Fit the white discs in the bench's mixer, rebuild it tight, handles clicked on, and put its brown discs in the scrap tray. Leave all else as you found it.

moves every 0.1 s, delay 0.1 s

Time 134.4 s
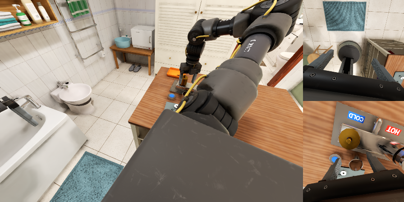C546 R555611403500600500600500504073e586521356 L411568280500600500551500586110e427475216 E441546

R499517524500514500500
R499520514501511500500
R500514505501507500500
R500506501
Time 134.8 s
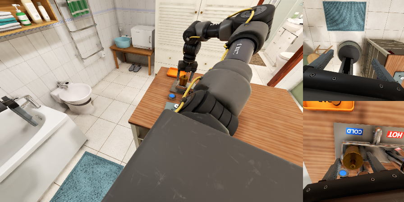C546 R554618412500600499599500486073e583528362 L411568280500600500551500586110e427475216 E441546

hold
hold
hold
R500500500500500500460
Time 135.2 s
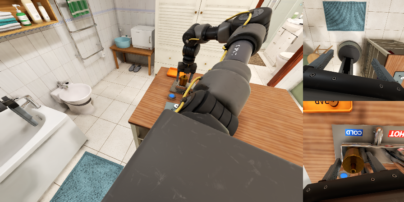C546 R555618412500600500599500485073e583528362 L411568280500600500551500586110e427475216 E441546

R500499500500500500460
R500499499500500500460
R500499499500499500460
R500500499500500500490
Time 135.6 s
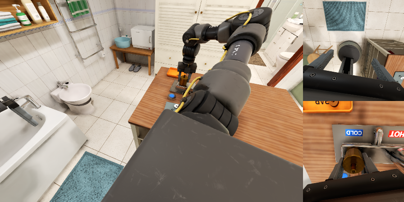C546 R555618412500600500599500485050e583528362 L411568280500600500551500586110e427475216 E441546

R500500499500500500490
R500500499500496500490
R500500499500489500500
R500499499500480500500
R500499499500471500500
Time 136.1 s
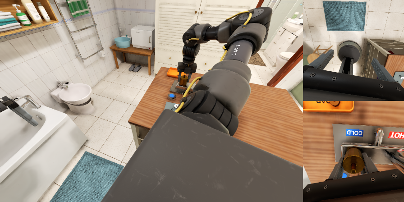C546 R555618412500600500600500493050e583527362 L411568280500600500551500586110e427475216 E441546

R500499499500461500500
R500499499500451500500
R500499499500445500500
R500499499500442500500
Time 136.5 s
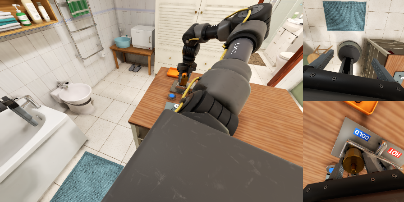C546 R554618412500600500589500546050e581524362 L411568280500600500551500586110e427475216 E441546

R500499499500442500500
R500499499500442500500
R501499499500443500500
R501500500500442500500
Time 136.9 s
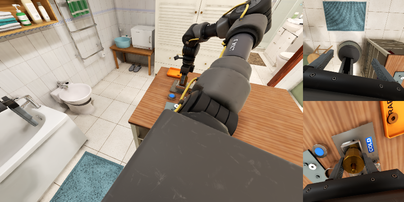C546 R554618412500600500531500595050e578520362 L411568280500600500551500586110e427475216 E441546

R501500500500442500500
R501500500500442500500e488484500
R501500500500442500500
R501500500500443500500
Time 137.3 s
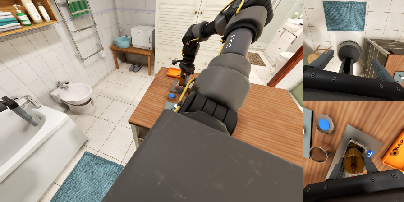C546 R554618412500600500454500589050e574514362 L411568280500600500551500586110e427475216 E441546

R501500500500443500500
R501500500500443500500
R501500500500442500500
R500500500500443500500
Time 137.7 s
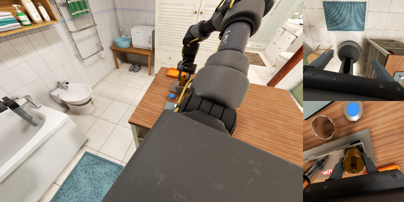C546 R554618412500600500405500532050e569510362 L411569280500600500551500586110e427475216 E441546

R500500500500442500500
R500500500500443500500
R500500500500443500500
R500500500500443500500
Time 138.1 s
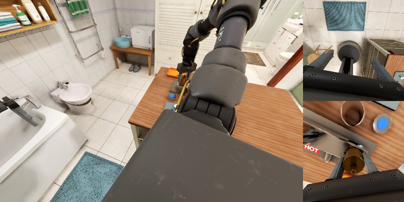C546 R554618412500600500410500456050e563506363 L411568280500600500551500586110e427475216 E441546

R500500500500442500500
R500500500500443500500e480492503
R500500500500443500500
R500500500500443500500
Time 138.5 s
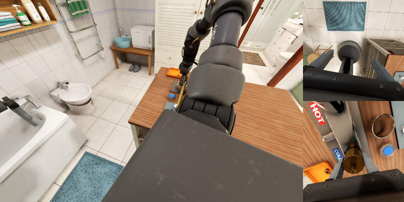C546 R554618412500600500467500405050e556503364 L411568280500600500551500586110e427475216 E441546

R500500500500442500500
R500500500500442500500
R500500499500454500500
R500500499500475500500
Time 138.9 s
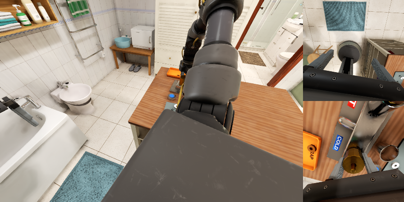C546 R554618412500600500543500410050e549502365 L411569280500600500551500586110e427475216 E441546

hold
hold
R500500499500500500510
hold
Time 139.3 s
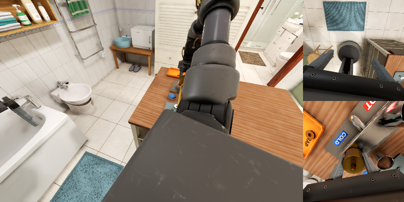C546 R554618412500600500554500416050e549502365 L411569280500600500551500586110e427475216 E441546

hold
hold
R500499500500504500500
R500499500500523500500
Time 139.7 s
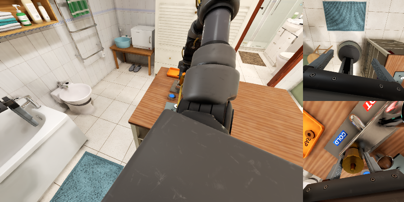C546 R554618412500600500554500416060e549502365 L411569280500600500551500586110e427475216 E441546

R500500501500543500500
R500500500500556500500
R500500500500559500500
R500500500500560499500
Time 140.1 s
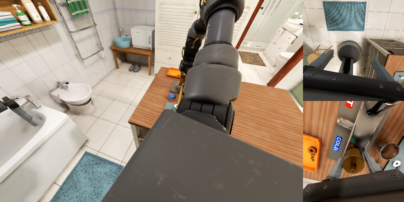C546 R555618412499600500500500400060e555503364 L411569280500600500551500586110e427475216 E441546

R500500500500560499500
R500500499500559500500
R500499499500559500500
R500500500500559500500
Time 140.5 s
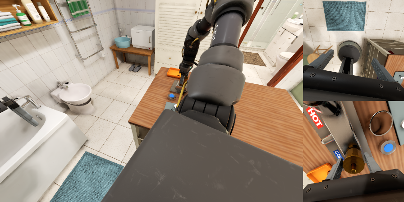C546 R555618412500600500427500431060e563506363 L411569280500600500551500586110e427475216 E441546

R500500500500559500500
R499500500500560500500
R500499500500560500500e512509499
R500500500500559500500
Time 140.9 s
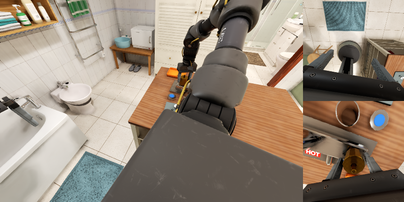C546 R554618412500600500400500505060e569510362 L411569280500600500551500586110e427475216 E441546

R500500500500559500500
R499500500500559500500
R500500499500559500500
R500500499500559500500
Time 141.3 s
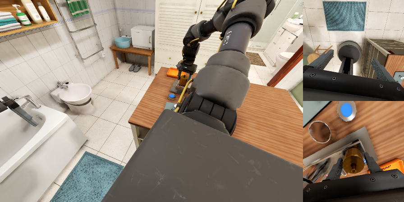C546 R554618412500600500434499576060e574514362 L411568280500600500551500586110e427475216 E441546

R500500499499559500500
R500499500499559500500
R500500500500559500500
R500500500500559500500
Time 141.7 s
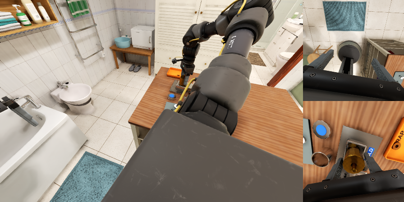C546 R555618412500600500509500600060e579519361 L411568280500600500551500586110e427475216 E441546

R500500499500560500500
R500499500499559500500
R500500500499559500500
R500500500500559500500
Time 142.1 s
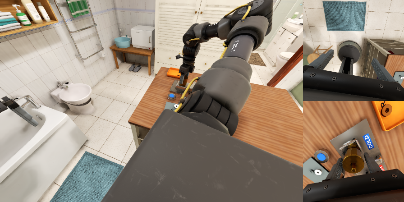C546 R554618412499600500578500563060e582525362 L411568280500600500551500586110e427475216 E441546

R500500500500556499500
R499500499500537500500
hold
R500499499500503500500
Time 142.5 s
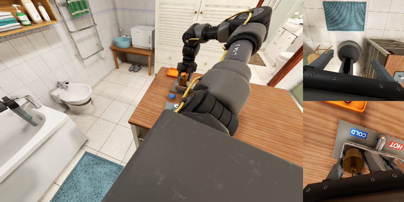C546 R554618412500600500600500505060e583528361 L411568280500600500551500586110e427475216 E441546

hold
hold
R500500500500499500460
R500500500500500500460
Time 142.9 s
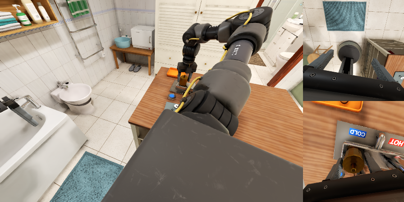C546 R554618412500600500600500505060e583528362 L411568280500600500551500586110e427475216 E441546

R500500500500500500460
R500500500500500500460
R500500500500500500490
R500500500500500500490
R500500500500487500490
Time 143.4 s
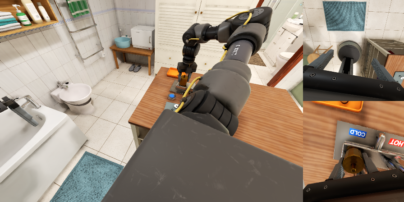C546 R555618412500600500600500504050e583528362 L411568280500600500551500586110e427475216 E441546

R500500500500465500500
R500500500500447500500e493486500
R500500500500439500500
R500500500500439500500
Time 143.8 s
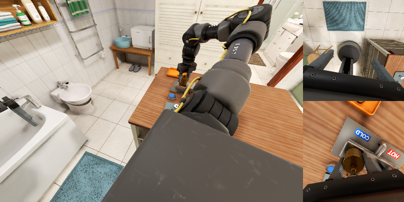C546 R554618412500600500586500551050e581524362 L411569280500600500551500586110e427475216 E441546

R500500500500438500500
R500500500500438500500
R500500500500439500500
R500500500500439500500
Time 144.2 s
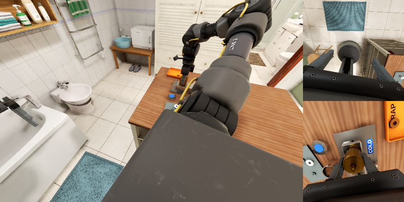C546 R554618412500600500519500598050e578519362 L411569280500600500551500586110e427475216 E441546

R500500500500439500500
R501500500500438500500
R501500500500438500500
R501500500500439500500
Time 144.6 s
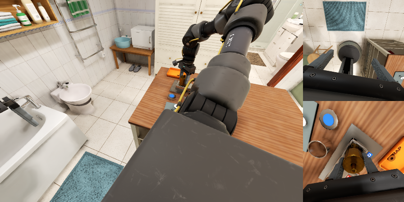C546 R554618412500600500440500580050e573514362 L411569280500600500551500586110e427475216 E441546

R500500500500439500500
R500500500500438500500
R500500500500439500500e482486501
R500500500500439500500
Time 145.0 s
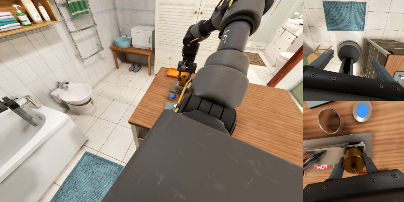C546 R554618412500600500400500509050e567509362 L411569280500600500551500586110e427475216 E441546

R500500500500439500500
R500500500500438500500
R501500500500438500500
R501500500500438500500
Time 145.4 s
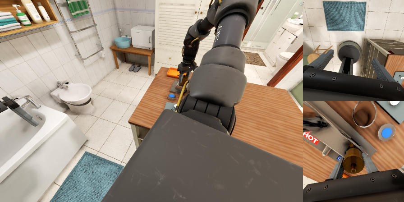C546 R554618412500600500426500432050e560505363 L411568280500600500551500586110e427475216 E441546

R501500500500439500500
R500500500500438500500
R500500500500438500500
R500500500500450500500
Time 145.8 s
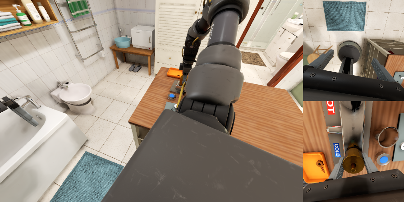C546 R554618412500600500501500400050e553502364 L411568280500600500551500586110e427475216 E441546

R500500500500473500500
hold
hold
hold
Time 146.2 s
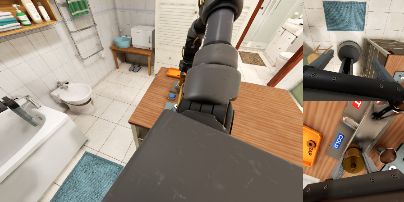C546 R554618412500600500535500406050e551502364 L411568280500600500551500586110e427475216 E441546

R501500500500500500510
hold
hold
hold
hold
